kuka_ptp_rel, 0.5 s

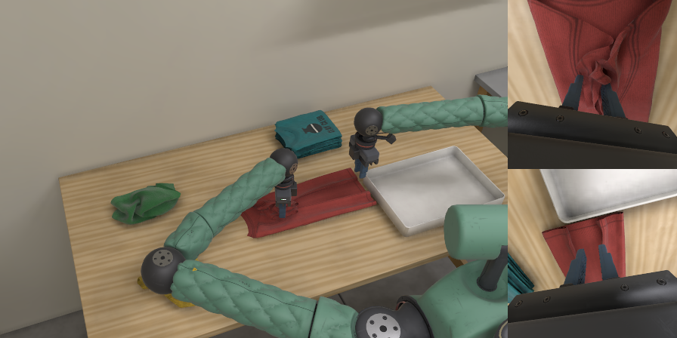R joints 106 36 -97 111 102 -87 -15, 692 -57 107, 0 0 -100, -100 0 0, 22. L joints 95 53 -91 116 93 -91 -46, 689 222 33, -1 0 -100, 94 -34 -1, 30. Torso joints 463. Base. Camera -450 739 1389, 68 -25 -68, -35 -94 -1

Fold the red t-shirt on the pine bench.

R: PTP_REL {A1 -0.22, A2 -0.01, A3 -0.15, A4 0.07, A5 -0.27, A6 0.21, A7 0.05}
L: PTP_REL {A1 -0.96, A2 0.04, A3 0.58, A4 0.25, A5 -0.94, A6 -0.27, A7 0.26}
L: GRIP(0.4)
SET_torso({t1 3.8})
